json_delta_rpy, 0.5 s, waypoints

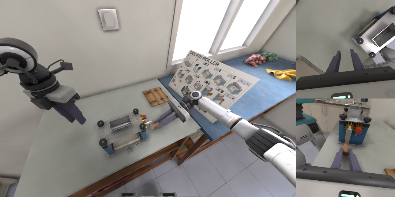R 430 -53 29, -39 82 -42, 91 41 -4, 22. L 369 289 177, 0 0 -100, -19 -98 0, 37. Base. Head 0 46. Camera 151 0 526, 70 0 -72, 0 -100 0

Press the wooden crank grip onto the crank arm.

{"right": {"position": {"x": 2.4, "y": 0.6, "z": -0.2}, "rotation": {"roll": 1.0, "pitch": -2.0, "yaw": 0.0}, "grip": 0.27}, "left": {"position": {"x": 0.1, "y": 0.1, "z": -0.1}}, "head": {"pan": -0.1, "tilt": 0.0}}
